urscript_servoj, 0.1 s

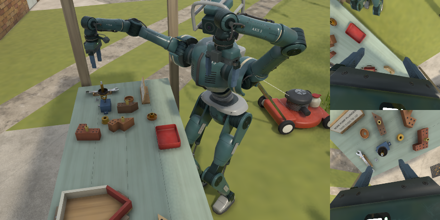R joints 126 47 -110 62 -72 108 -119, 516 -394 309, 0 0 -100, 74 67 0, 74. L joints -8 140 37 86 141 -109 26, 355 311 434, 0 0 -100, 0 100 0, 110. Torso joints 373. Base. Camera 1059 878 919, -50 -65 -57, -77 63 -4
servoj([2.2070, 0.8139, -1.9148, 1.0758, -1.2594, 1.8897, -2.0742]) # right
rq_move(83) # right
servoj([-0.1364, 2.4413, 0.6418, 1.4949, 2.4638, -1.9070, 0.4469]) # left
rq_move(0) # left
set_torso([0.373])
set_base([0.000, 0.000, 0.0000])

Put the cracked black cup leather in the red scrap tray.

servoj([2.1435, 0.9152, -1.9167, 1.2188, -1.2952, 1.7993, -2.0969]) # right
